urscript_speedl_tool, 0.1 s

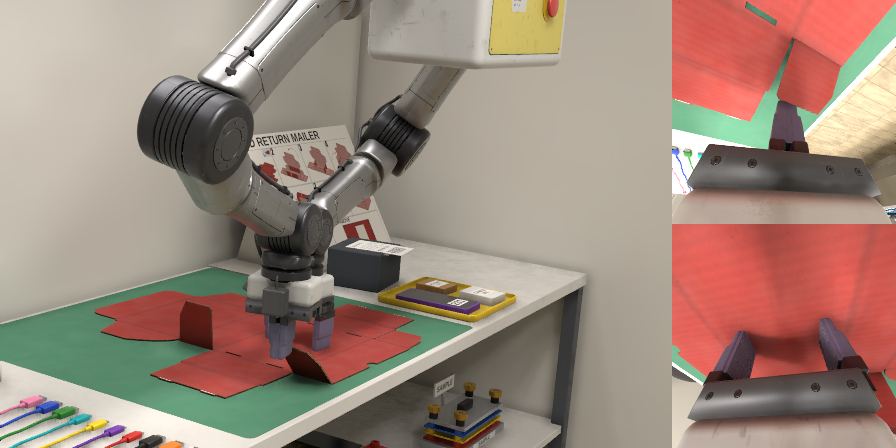R -26 531 1712, 0 100 0, -84 0 55, 80. L -45 486 1503, -1 100 -2, 95 0 -30, 0. Camera 546, 1 20 98, 100 -7 0

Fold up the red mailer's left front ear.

speedl(in_tool([0.000, 0.000, 0.000, 0.00, 0.00, 0.00]), a=5) # right
rq_move(38) # right
speedl(in_tool([0.162, 0.045, -0.003, 0.00, 0.00, 0.00]), a=5) # left
rq_move(252) # left
